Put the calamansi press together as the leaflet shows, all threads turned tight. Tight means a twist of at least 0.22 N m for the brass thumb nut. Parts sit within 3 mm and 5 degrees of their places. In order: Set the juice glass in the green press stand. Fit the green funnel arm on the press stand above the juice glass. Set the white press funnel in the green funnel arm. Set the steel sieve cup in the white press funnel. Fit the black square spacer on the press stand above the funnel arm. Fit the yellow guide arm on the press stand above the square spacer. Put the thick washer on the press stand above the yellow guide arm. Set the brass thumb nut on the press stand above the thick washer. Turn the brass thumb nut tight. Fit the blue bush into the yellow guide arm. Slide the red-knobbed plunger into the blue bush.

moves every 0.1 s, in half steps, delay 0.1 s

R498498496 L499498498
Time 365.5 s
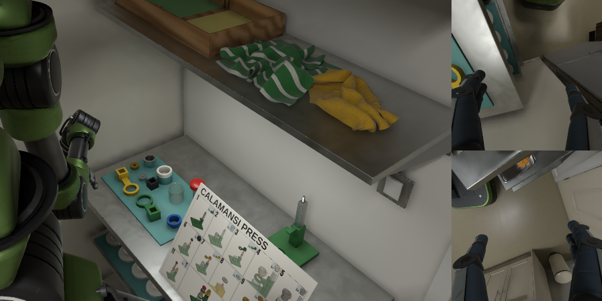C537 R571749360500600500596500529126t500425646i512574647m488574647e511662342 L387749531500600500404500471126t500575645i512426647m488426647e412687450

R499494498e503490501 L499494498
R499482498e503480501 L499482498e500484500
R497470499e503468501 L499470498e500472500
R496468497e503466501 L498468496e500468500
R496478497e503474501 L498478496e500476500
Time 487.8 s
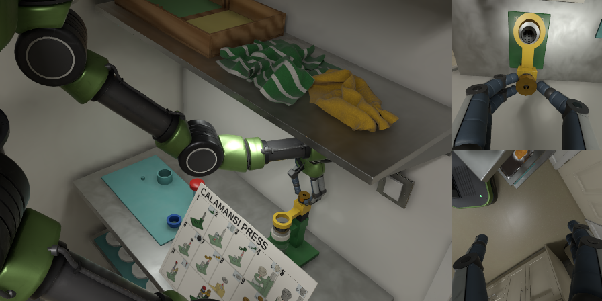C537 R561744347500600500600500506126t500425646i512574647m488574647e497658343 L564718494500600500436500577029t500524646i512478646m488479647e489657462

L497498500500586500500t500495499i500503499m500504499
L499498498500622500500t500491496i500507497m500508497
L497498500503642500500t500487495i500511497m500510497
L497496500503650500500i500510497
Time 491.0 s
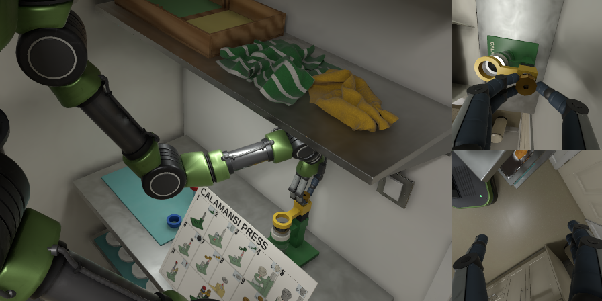C537 R561744347500600500600500506126t500425646i512574647m488574647e497658343 L565718494499600500577501563025t500522645i512480646m488480646e468673460

hold
hold
hold
hold
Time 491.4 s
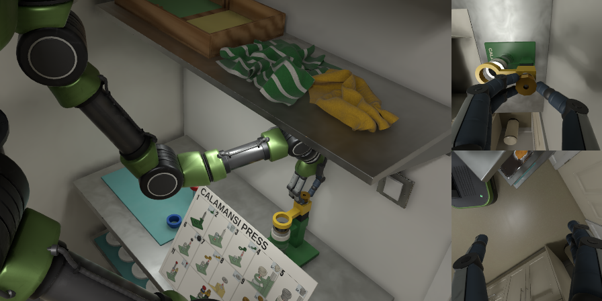C537 R561744347500600500600500506126t500425646i512574647m488574647e497658343 L565718494500600500584500554025t500522645i512480646m488480646e467674461

L497496500500494500500t500494498i500504499m500504499
L496496501500482500500t500501500i500501500m500501500
L496496501500446500500t500502500i500499500m500499500
L496496501500410500500t500503500i500497500m500497500
L497498500502382499500t500503500i500496500m500497500
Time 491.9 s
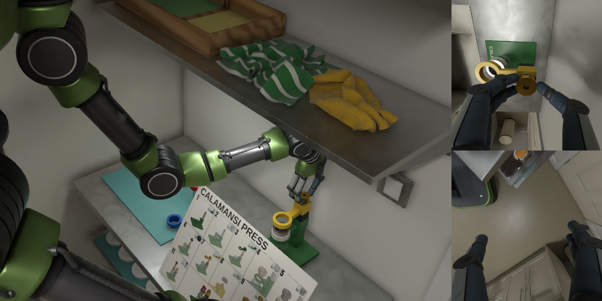C537 R560744347500600500600500506126t500425646i512574647m488574647e497658343 L564718494500600500575500567028t500524645i512479646m488478646e469673460

L499498498502370499500
L500498500502366499500
L500496500502366499500i500498500m500498500
L497496500502366499500i500498500m500498500
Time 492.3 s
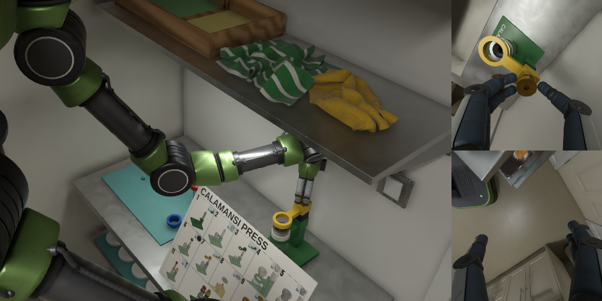C537 R561744347500600500600500507126t500425646i512574647m488574647e497658343 L564718494500600499522501598034t500527645i512476646m488476646e475669459

L497496500503368500500t500497500i500504500m500504500
L496496501501382502500t500496500
L496496501501406502500
L496496501500466500500t500496500i500504500m500505500
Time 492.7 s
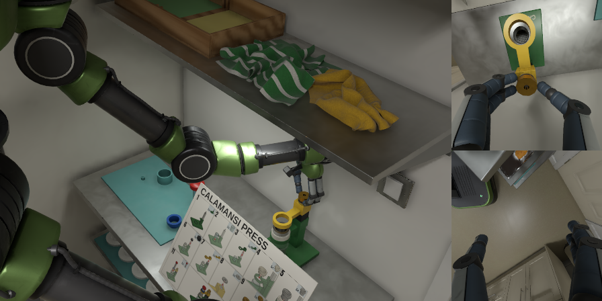C537 R561744347500600500600500506126t500425646i512574647m488574647e497658343 L564718494500600500444500583029t500524645i512478646m488478646e489657462

L497498500500526500500t500501500i500499500m500502500
L497498500500586500500t500496499i500503499m500503499
L497498500500622500500t500492498i500508498m500506498
L497498500500642500500t500487496i500511497m500508497
